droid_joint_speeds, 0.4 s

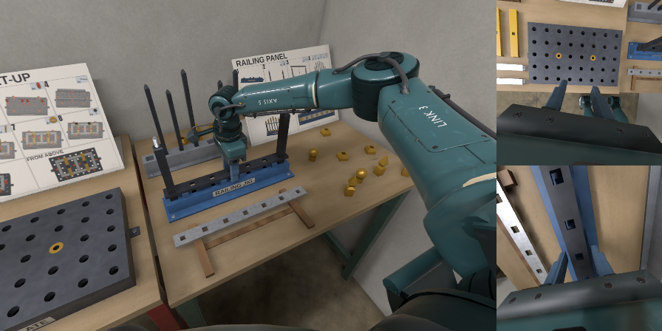R joints 95 32 -112 75 -81 72 -49, 555 -207 65, 1 0 -100, 100 -1 1, 45. L joints 147 68 -120 125 -74 85 43, 387 273 313, 33 -6 -94, -17 -99 0, 45. Torso joints 351. Base. Head -27 41. Camera 105 -38 507, 67 -34 -66, -45 -89 0

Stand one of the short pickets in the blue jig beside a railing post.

[0.15, 0.04, 0.07, 0.06, 0.04, 0.10, 0.12, 0.66, 0.00, 0.00, 0.00, 0.00, 0.00, 0.00, 0.00, 0.59, 0.000, 0.000, 0.000, 0.000, 0.00, 0.00]
